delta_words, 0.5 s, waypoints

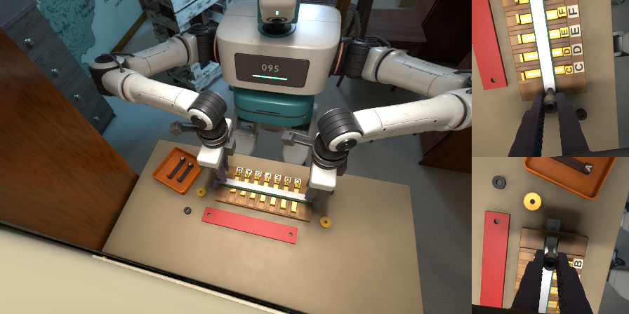R -82 609 324, 0 100 0, 25 0 97, 18. L 158 608 262, 0 100 0, 26 0 97, 18. Base. Camera 715, -6 85 52, 100 7 0

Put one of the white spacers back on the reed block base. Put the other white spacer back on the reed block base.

R down 44 tipaway 0 close 17 L down 44 tipaway 0 close 17
